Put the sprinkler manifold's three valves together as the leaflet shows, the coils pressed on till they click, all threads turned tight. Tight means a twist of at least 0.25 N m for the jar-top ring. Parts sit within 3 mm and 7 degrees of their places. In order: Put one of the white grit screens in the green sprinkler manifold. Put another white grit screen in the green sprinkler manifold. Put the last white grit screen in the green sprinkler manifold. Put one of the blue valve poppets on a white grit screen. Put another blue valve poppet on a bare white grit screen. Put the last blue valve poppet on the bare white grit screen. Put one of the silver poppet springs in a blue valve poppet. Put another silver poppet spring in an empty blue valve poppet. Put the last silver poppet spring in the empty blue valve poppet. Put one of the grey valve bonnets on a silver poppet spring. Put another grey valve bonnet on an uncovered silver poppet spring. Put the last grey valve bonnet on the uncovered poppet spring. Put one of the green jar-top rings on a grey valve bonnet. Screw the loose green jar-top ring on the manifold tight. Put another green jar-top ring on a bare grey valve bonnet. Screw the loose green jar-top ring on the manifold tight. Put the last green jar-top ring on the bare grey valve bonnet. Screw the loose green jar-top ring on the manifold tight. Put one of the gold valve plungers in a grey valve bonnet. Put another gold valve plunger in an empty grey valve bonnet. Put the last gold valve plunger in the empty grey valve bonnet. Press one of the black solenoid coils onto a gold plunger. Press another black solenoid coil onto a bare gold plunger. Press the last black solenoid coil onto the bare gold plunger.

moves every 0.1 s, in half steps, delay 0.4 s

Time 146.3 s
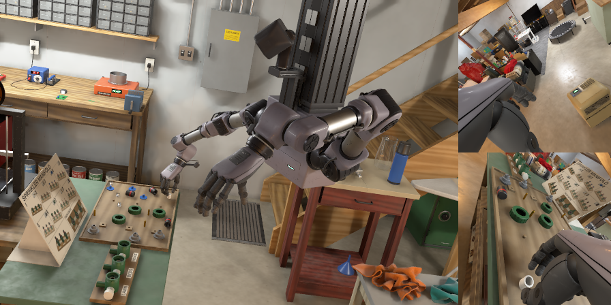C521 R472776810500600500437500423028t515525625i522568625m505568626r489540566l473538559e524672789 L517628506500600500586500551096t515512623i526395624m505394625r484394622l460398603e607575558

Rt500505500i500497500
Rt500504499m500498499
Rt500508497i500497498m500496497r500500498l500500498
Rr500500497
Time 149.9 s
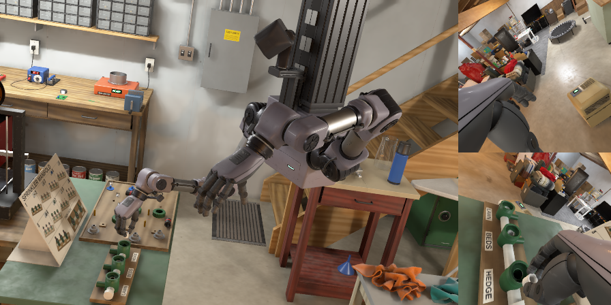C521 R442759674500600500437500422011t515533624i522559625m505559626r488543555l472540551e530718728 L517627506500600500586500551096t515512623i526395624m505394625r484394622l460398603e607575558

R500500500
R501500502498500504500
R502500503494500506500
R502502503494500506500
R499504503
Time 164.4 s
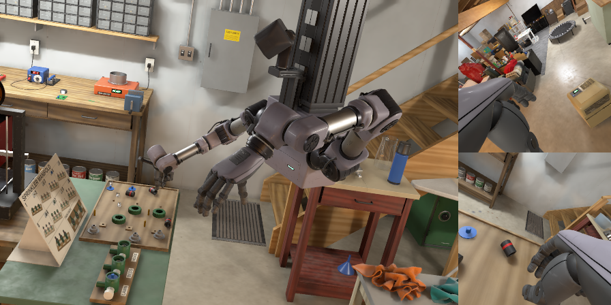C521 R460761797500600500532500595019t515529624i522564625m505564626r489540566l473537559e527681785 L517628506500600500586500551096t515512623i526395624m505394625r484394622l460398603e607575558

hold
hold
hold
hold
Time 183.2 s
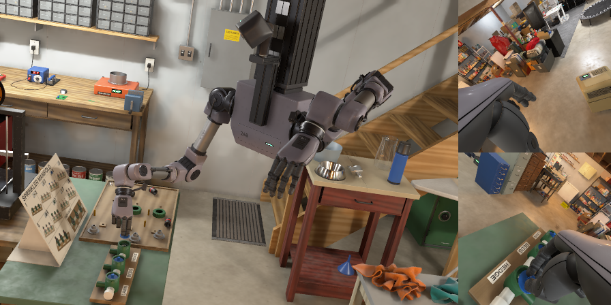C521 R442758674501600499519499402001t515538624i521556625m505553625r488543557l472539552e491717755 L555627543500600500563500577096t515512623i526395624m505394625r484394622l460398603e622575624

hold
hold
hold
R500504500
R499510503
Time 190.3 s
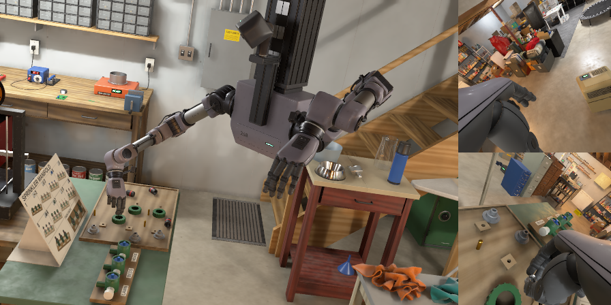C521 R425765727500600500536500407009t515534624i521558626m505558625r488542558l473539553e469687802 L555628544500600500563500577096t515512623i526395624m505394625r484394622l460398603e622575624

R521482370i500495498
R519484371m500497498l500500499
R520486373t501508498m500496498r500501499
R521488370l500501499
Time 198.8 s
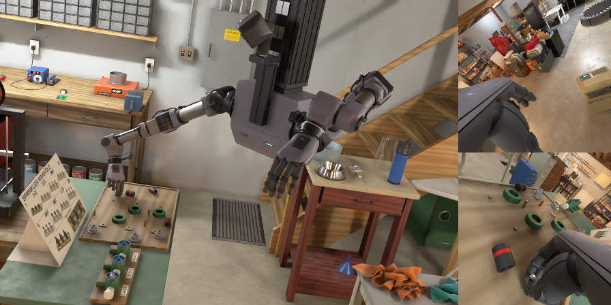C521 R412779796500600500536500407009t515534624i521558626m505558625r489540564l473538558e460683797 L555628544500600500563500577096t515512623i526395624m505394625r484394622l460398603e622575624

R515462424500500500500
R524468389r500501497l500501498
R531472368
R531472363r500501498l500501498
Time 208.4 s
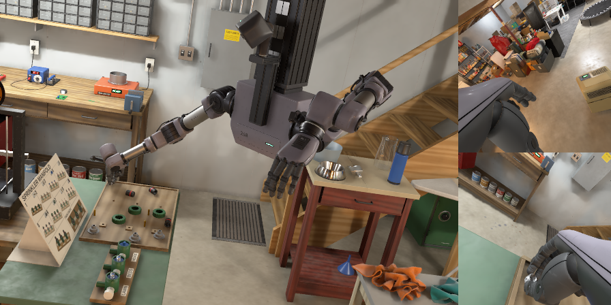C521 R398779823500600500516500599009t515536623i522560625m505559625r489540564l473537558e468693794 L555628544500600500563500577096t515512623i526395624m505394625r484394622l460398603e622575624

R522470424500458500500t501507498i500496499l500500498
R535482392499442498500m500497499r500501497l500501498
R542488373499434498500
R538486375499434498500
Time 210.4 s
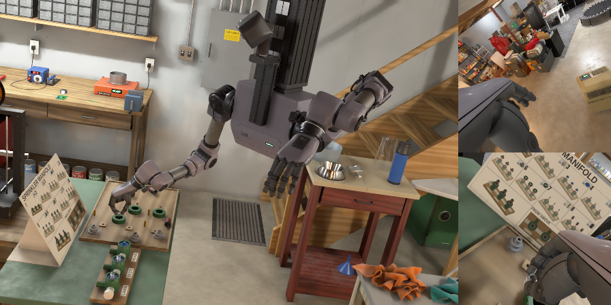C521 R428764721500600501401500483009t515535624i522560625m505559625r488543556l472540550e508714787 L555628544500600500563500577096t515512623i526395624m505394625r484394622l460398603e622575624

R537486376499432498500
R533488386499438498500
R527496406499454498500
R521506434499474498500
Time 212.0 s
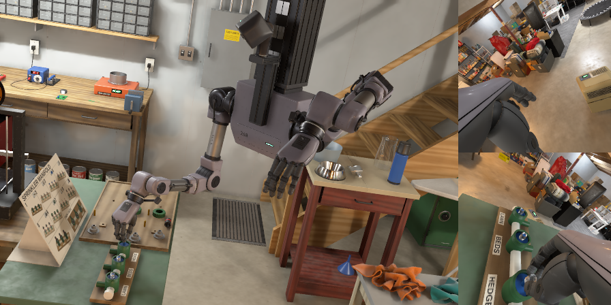C521 R442761671500600500452500412009t515535624i522560625m505559625r488543556l472540550e513721746 L555628544500600500563500577096t515512623i526395624m505394625r484394622l460398603e622575624

R500502500
Ri500501500m500501500
Rt500499500i500501500m500501500
Rt500497500i500503500m500503500
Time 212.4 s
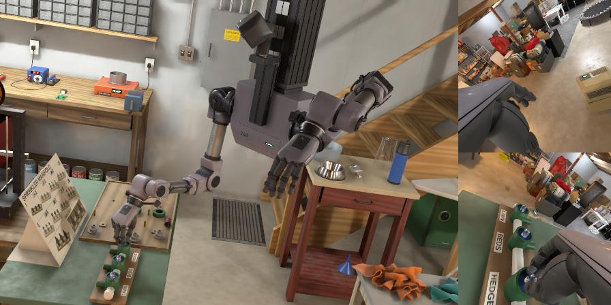C521 R442764671500600500452500412010t515535624i522560626m505559625r488543556l472540550e513721746 L555628544500600500563500577096t515512623i526395624m505394625r484394622l460398603e622575624

Rt500496500i500504500m500504500
Rt500497500r500499502l500499502
R502496503t500499500i500502500m500501500r500499503l500499503
R504480517t500495500i500505500m500504500r500499505l500499504
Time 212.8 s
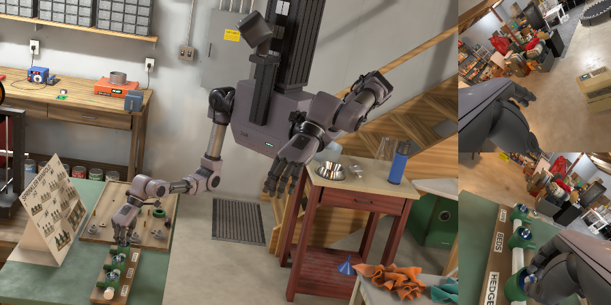C521 R442765671500600500452500412012t515533624i522561626m505561625r488543556l472540550e513721746 L555628544500600500563500577096t515512623i526395624m505394625r484394622l460398603e622575624

R505468537t500494500m500504500r500499505l500499505
R510484574t500496500r500499505l500499504
R518510605r500499505l500499504
R523532621
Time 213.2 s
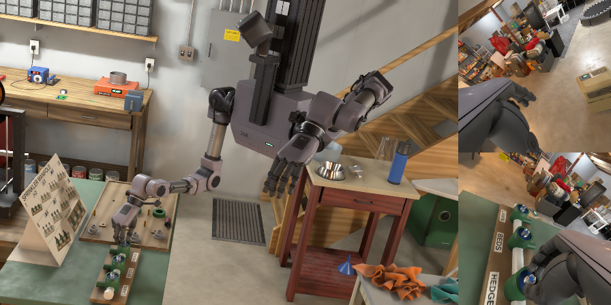C521 R443764671500600500452500412018t515531624i522564625m505564625r488542558l473539553e513721746 L555628544500600500563500577096t515512623i526395624m505394625r484394622l460398603e622575624

R519536614l500500502
R514536588
R508532557
R507522529
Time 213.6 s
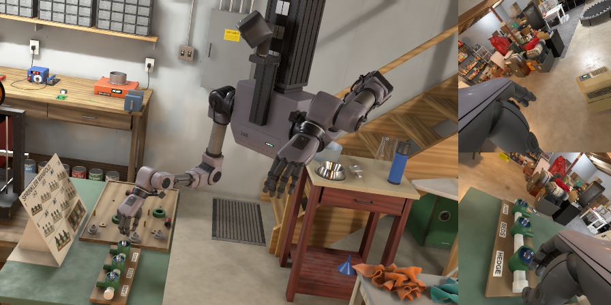C521 R445762688500600500452500413027t515526624i522568625m505568625r489540565l473538558e514721761 L555628544500600500563500577096t515512623i526395624m505394625r484394622l460398603e622575624

hold
R500500500
hold
R500502500
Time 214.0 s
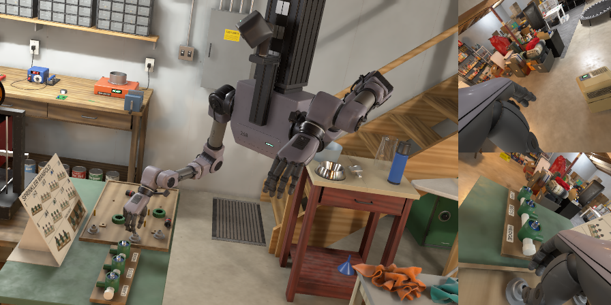C521 R448769704500600500452500412027t515526624i522568625m505568625r489540566l473538559e514716783 L555628544500600500563500577096t515512623i526395624m505394625r484394622l460398603e622575624

R500510500
R499518498
R499522498
R499520498i500499500m500498500
R500514500t500504501i500495500m500495500
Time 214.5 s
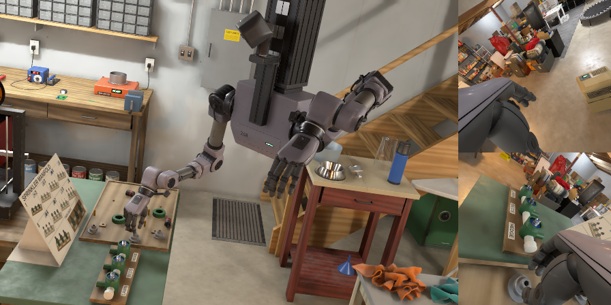C521 R448770705500600500452500412027t515526624i522568625m505568625r489540566l473538559e514716785 L555628544500600500563500577096t515512623i526395624m505394625r484394622l460398603e622575624

R500510500t500507501i499492500m500495500
Ri500495500m500495500
Rt500505500i500495500m500495500
Rt500503499i500499500m500498500
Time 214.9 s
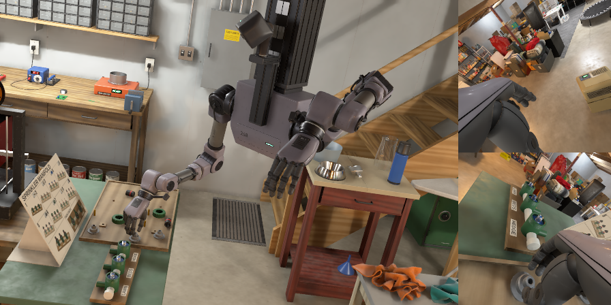C521 R448773705500600500452500412027t515526624i522568625m505568625r489540566l473538559e515716783 L555628544500600500563500577096t515512623i526395624m505394625r484394622l460398603e622575624

Rt501507498i500496499m500497499r500500499l500500499
Rt501512496i500495498m500495497r500500497l500500497
Rt501513496i500494498m500494497
Ri500494498m500494497r500500497
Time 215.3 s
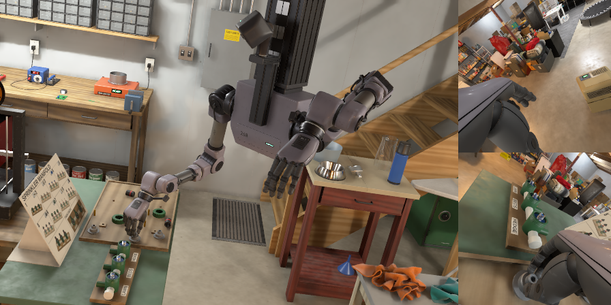C521 R448775705500600500452500412014t515532625i522561625m505561626r489540566l473538559e515716783 L555628544500600500563500577096t515512623i526395624m505394625r484394622l460398603e622575624

Rr500500497l500500498
R500494500l500500498
R501466497r500500497l500500498
R500436488r500501497l500501498
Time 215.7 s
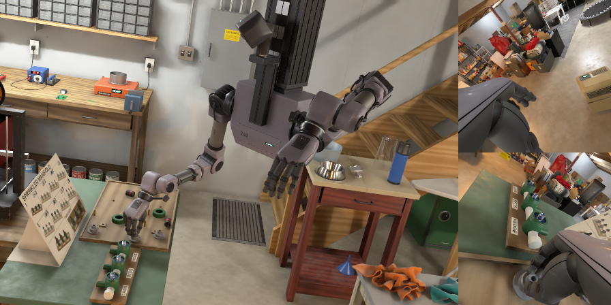C521 R448775705500600500452500412010t515535624i522559625m505560625r489540563l473538557e515716783 L555628544500600500563500577096t515512623i526395624m505394625r484394622l460398603e622575624

R496416457500490500500
R494414421500480500500r500501498l500501498
R490430389500472500500
R492450374502468499500
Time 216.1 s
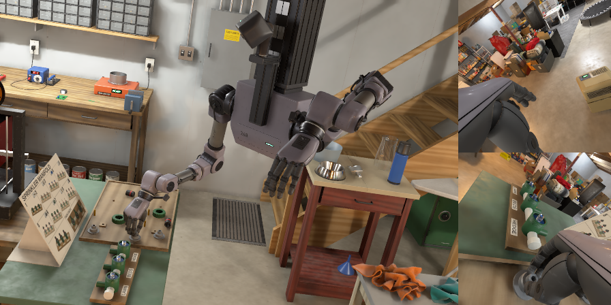C521 R448772704500600500452500412010t515535624i522559625m505560625r489540560l473538555e515716784 L555628544500600500563500577096t515512623i526395624m505394625r484394622l460398603e622575624

R491464365500466500500r500501499l500501498
R491470361500464500500
R492478362500464500500
R491484361500466500500
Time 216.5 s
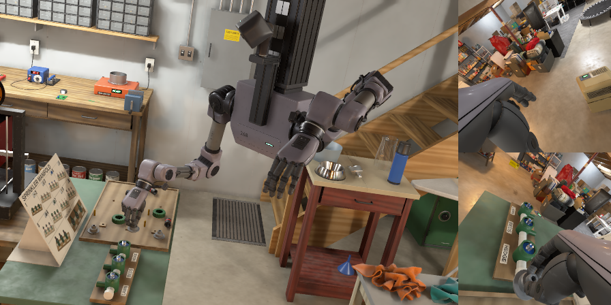C521 R447756691500600500462500407010t515535624i522559625m505560625r488541557l473539552e511720770 L555628544500600500563500577096t515512623i526395624m505394625r484394622l460398603e622575624

R490494363500466500500
R490500363500466500500
R490506363498466501500
R493514376498472501500
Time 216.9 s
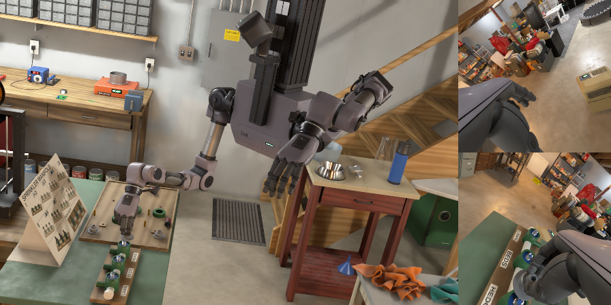C521 R445751666500600500483500401010t515535624i522559625m505560625r488542556l472540551e505719738 L555628544500600500563500577096t515512623i526395624m505394625r484394622l460398603e622575624

R495524401498482501500
R495528434
R497522469
R498510489
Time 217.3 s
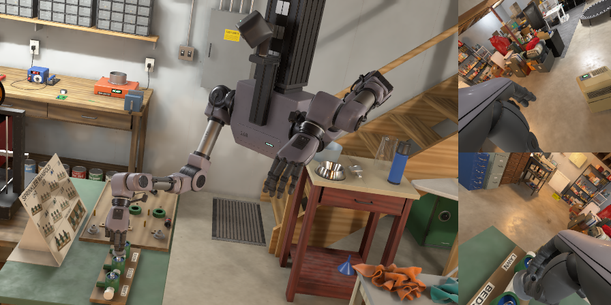C521 R443749637500600501508501400010t515535624i522559625m505560625r488542556l472540551e495708713 L555628544500600500563500577096t515512623i526395624m505394625r484394622l460398603e622575624

hold
hold
R498500501497500499500
R500500504494500499500
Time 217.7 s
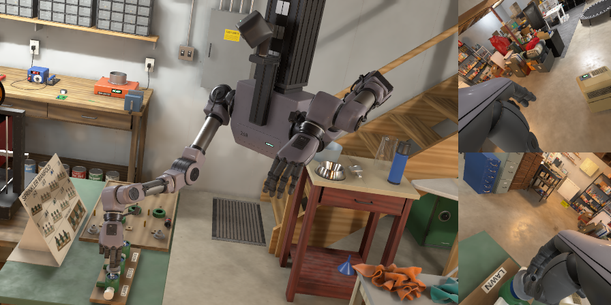C521 R442754619500600501520501402010t515535624i522559625m505560625r488542556l472540551e489697700 L555628544500600500563500577096t515512623i526395624m505394625r484394622l460398603e622575624

R500502507489500498500
R502506506
R498508501
R501510497
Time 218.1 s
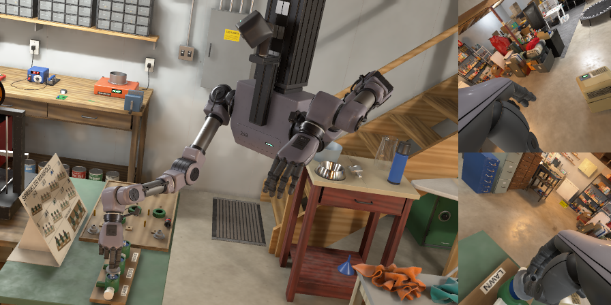C521 R442754619500600500519500402010t515535624i522559625m505560625r488542556l472540551e489698700 L555628544500600500563500577096t515512623i526395624m505394625r484394622l460398603e622575624

R500512500
R501512502
R500510500
R500510500
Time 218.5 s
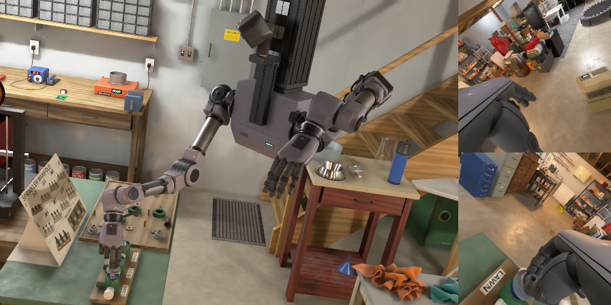C521 R442755619501600495519495402010t515535624i522559625m505560625r488542556l472540551e489700703 L555628544500600500563500577096t515512623i526395624m505394625r484394622l460398603e622575624

R500510500
R500510500
R500510500t501509498i500496499m500496499
R500508500t500503499i500499499m500499499
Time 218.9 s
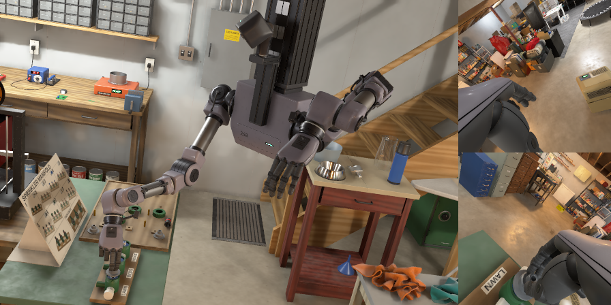C521 R443758619501600495519495402010t515535624i522559625m505560625r488542556l472540551e489700703 L555628544500600500563500577096t515512623i526395624m505394625r484394622l460398603e622575624

R500506500t500499500i500501500m500501500
hold
Rt500499500i500501500
Rt500499500i500501500m500501500
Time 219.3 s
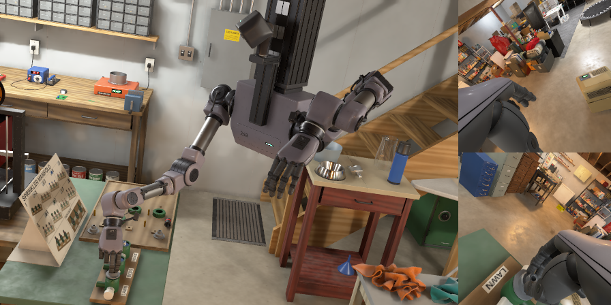C521 R443760619501600495519495402010t515535624i522559625m505560625r488542556l472540551e489699702 L555628544500600500563500577096t515512623i526395624m505394625r484394622l460398603e622575624

Rt500497500i500503500m500503500
Rt500493500i500505500m500506500r500499503l500499502
Rt500494500m500507500r500499505l501498505
Rm500506500r500498506l501497506
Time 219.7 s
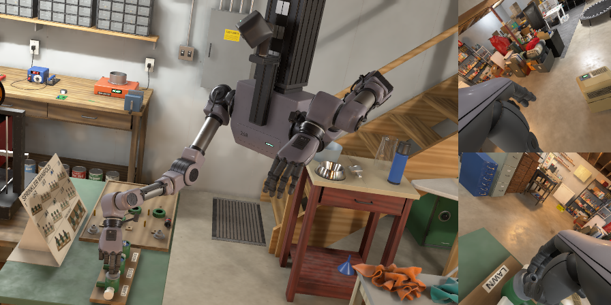C521 R443761619501600495519495402013t515533624i522561625m505562625r488542556l472540551e489699702 L555628544500600500563500577096t515512623i526395624m505394625r484394622l460398603e622575624

R498494504i500502500m500501500r500499506l500499505
R493476514t500499500i500502500r500499505l500500504
R486464533
R472480568503500501500l500500502
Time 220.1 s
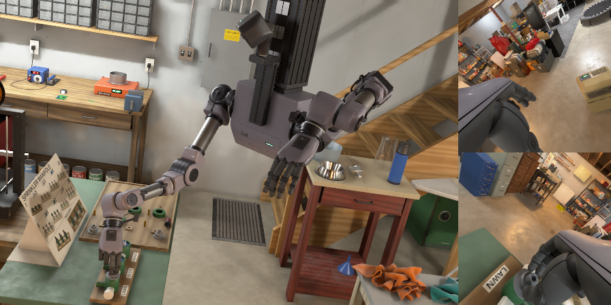C521 R443761619501600495519495402025t515527624i522566625m505568625r488541560l473538554e489699702 L555628544500600500563500577096t515512623i526395624m505394625r484394622l460398603e622575624

R460504597504500500500
R452520614504500500500
R449522616504500500500
R451522613506500501500
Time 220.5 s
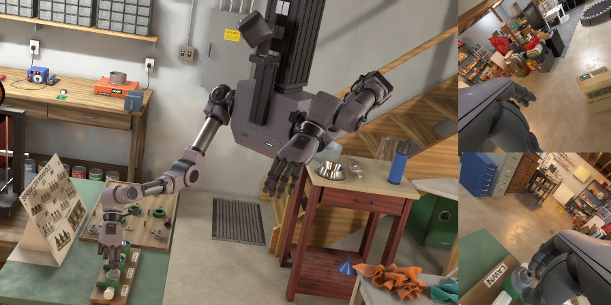C521 R441756624501600495519495402027t515526624i522568625m505568625r489540566l473538559e489701705 L555628544500600500563500577096t515512623i526395624m505394625r484394622l460398603e622575624

R451520613
R451520613
R451520613502500499500
R451522615
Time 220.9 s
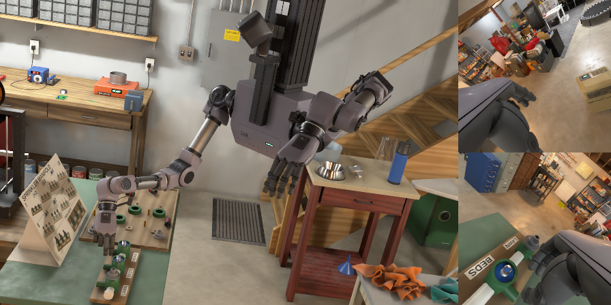C521 R431759647500600498519498402027t515526624i522568625m505568625r489540566l473538559e485709721 L555628544500600500563500577096t515512623i526395624m505394625r484394622l460398603e622575624

R452522614
R452520614
R451520615
R451520613
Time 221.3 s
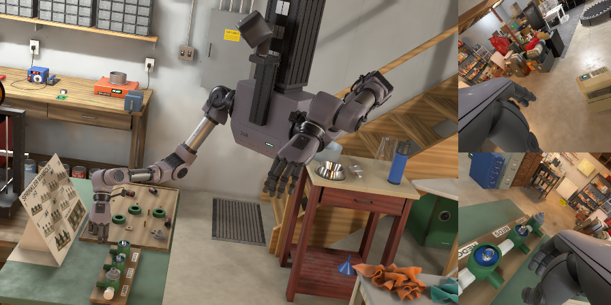C521 R421763670500600500519500402027t515526624i522568625m505568625r489540566l473538560e478711740 L555628544500600500563500577096t515512623i526395624m505394625r484394622l460398603e622575624

R457516602
R467510581
R477506556
R488504529
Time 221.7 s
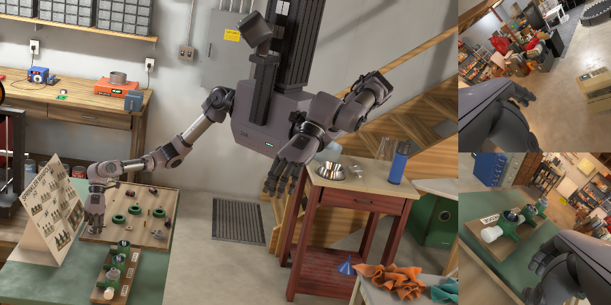C521 R411767694500600500519500402027t515526624i522568625m505568625r489540566l473538560e470708759 L555628544500600500563500577096t515512623i526395624m505394625r484394622l460398603e622575624

hold
hold
hold
R500510500
